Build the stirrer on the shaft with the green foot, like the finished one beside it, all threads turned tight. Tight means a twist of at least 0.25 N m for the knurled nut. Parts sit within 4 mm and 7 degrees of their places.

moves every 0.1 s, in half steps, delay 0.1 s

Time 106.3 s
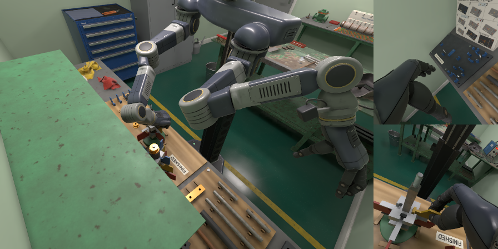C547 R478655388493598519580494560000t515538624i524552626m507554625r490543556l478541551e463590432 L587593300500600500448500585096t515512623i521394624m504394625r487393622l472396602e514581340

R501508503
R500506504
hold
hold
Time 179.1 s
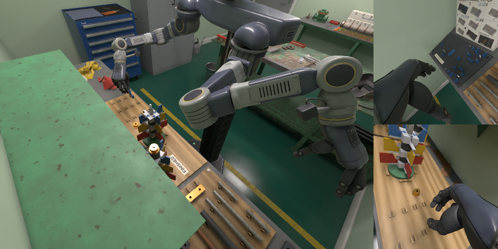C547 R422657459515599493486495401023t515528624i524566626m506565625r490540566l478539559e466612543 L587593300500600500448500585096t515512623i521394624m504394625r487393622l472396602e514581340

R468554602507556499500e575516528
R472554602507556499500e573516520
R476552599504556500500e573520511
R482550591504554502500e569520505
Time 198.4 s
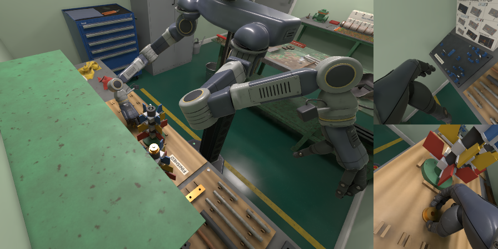C547 R437689421500600500567500426033t515522624i524569626m506570625r490541566l478539560e451625505 L587593300500600500448500585096t515512623i521394624m504394625r487393622l472396602e514581340

Rt500499500i500498499
Rt500499500i500499499m500495500
R501500503m500495500
Rt501503500m499500500
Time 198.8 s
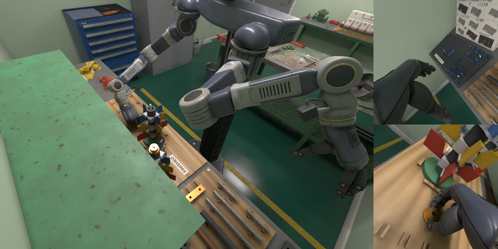C547 R437691421500600500567500426028t515523625i524565625m506565625r490541566l478539560e452625504 L587593300500600500448500585096t515512623i521394624m504394625r487393622l472396602e514581340

Rt501512498i499496499m500498499r500500499l500501499
Rt501519495i499492498m500495497r500500497l501500497
Rt501522494i498490497m500491496l501501497
R501496503t501520494r500500497
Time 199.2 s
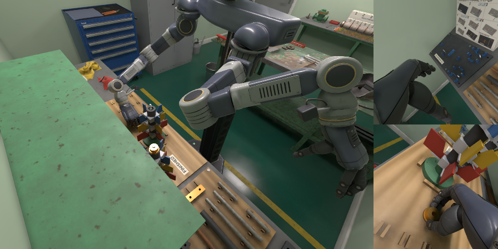C547 R437691421500600500567500426025t515525624i524565625m506565625r490541565l479539559e452625504 L587593300500600500448500585096t515512623i521394624m504394625r487393622l472396602e514581340

R500486500i498489497m499489495r500500497l501500498
R489458495500498500500t503519495m499491497l500500498e479478497
R478428487500494500500t503516496i499490497m500492497r500500497l500500498e466462488
R468406480500488500500t503513497i499491498m500494498r500500497l500500498e457452474
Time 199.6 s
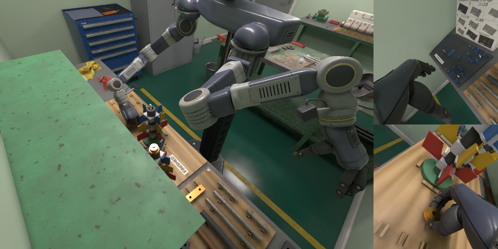C547 R436687420500600500567500426023t514526624i524565625m506563624r490540561l479539555e450623504 L587593300501600500448500585096t515512623i521394624m504394625r487393622l472396602e514581340

R464394473498484499500t503515496i499490497l500501498e452444461
R476386472498476499500t502518495m500493497r500501497l500501498e453436455
R494382475498466499500t502520495i498488497m500492497l500501498e458434453
R521386484500458500500e467440455
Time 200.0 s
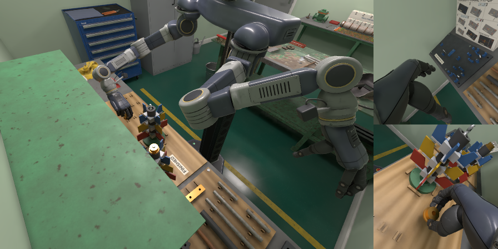C547 R429665415501600499576499435023t514526624i525565625m506563625r491541558l479540553e441611498 L587593300501600500448500585096t515512623i521394624m504394625r487393622l472396602e514581340

R547394490501452503500r499501499l500501499e476450459
R568404493501448503500t503519494e482456460
R581414493498444504500e486460460
R587422487496444505500e491462451
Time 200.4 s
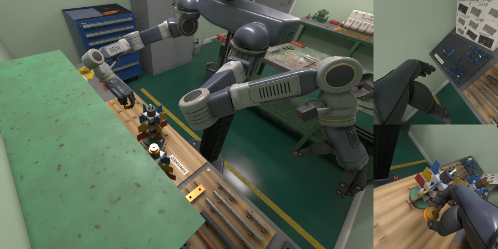C547 R438642411500600500594500466023t514526624i524564626m506563625r490542556l478542551e435600489 L587593300500600500448500585096t515512623i521394624m504394625r487393622l472396602e514581340

R587430478496444505500e496464440
R581440466495440502500e499452424
R574454458496436500500e506438411
R558478459503438499500e514430407
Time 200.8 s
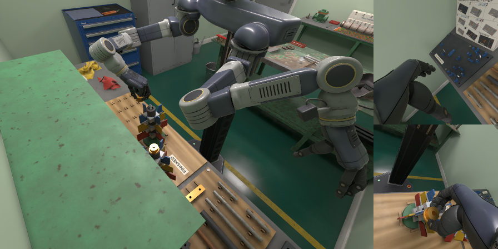C547 R456627406497600495600503509023t514526624i524565626m506563625r490542556l478542551e434591476 L587593300500600500448500585096t515512623i521394624m504394625r487393622l472396602e514581340

R543500467508442497500t504519495i498488496r500501499e523432411
R525508481508458497500e524452434
R512506493506476501500e518466460
R506504501504490502500e510480480
